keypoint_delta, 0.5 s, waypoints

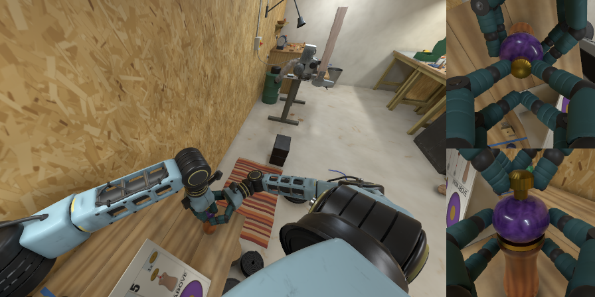R -50 535 231, -84 14 -53, -53 0 85, 49, tips 19 -32 131, 19 33 131, -19 29 130, -19 -30 131. L -69 477 215, 0 100 1, 72 1 -69, 15, tips 19 16 130, 19 -16 131, -19 -6 128, -19 6 128. Base. Camera 664, 0 68 73, 100 0 0

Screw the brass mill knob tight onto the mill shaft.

R500500500491500512507500488t500507499i500488498m500493499r500510498 L496501523466499505539499493t500497499i500506498m500497501r500503501 B500500500
